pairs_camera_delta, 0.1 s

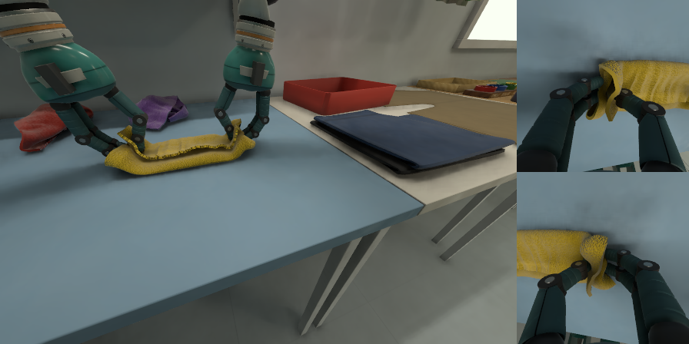R -35 -82 360, -19 79 58, 93 -5 37, 10, tips 0 -19 146, 12 9 146, -12 7 146. L -233 -45 306, 14 72 68, 93 -34 17, 5, tips 0 16 146, 12 -7 147, -12 -6 147. Base. Head -20 35. Camera 174, 0 -81 -58

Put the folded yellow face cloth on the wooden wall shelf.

R: position x=+2 y=-13 z=-8 rotation rx=+0.5 ry=+0.0 rz=+0.0 grip=-10 thumb thumb_x=+0 thumb_y=+8 thumb_z=-3 index index_x=+0 index_y=-5 index_z=-2 middle middle_x=+0 middle_y=-6 middle_z=-2 | L: position x=-1 y=-12 z=-9 grip=-5 thumb thumb_x=+0 thumb_y=-8 thumb_z=-3 index index_x=+0 index_y=+7 index_z=-3 middle middle_x=+0 middle_y=+6 middle_z=-2 | base forward=+0 left=+0 turn_left=+0.0
